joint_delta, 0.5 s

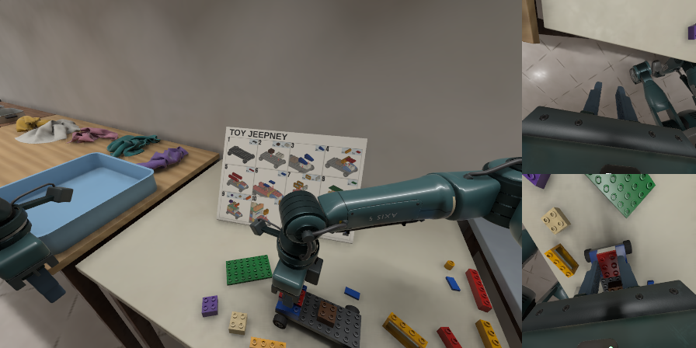R joints 90 33 -100 122 -95 82 29, 347 -88 64, 1 -1 -100, 87 -50 1, 31. L joints 113 80 -107 127 97 -92 14, 340 326 149, 0 0 -100, -53 -85 0, 26. Torso joints 293. Base. Camera 117 -7 492, 84 -7 -53, -8 -100 0

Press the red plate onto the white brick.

R502502502503506505500469 L501500501500501499500500 T499 B500500500
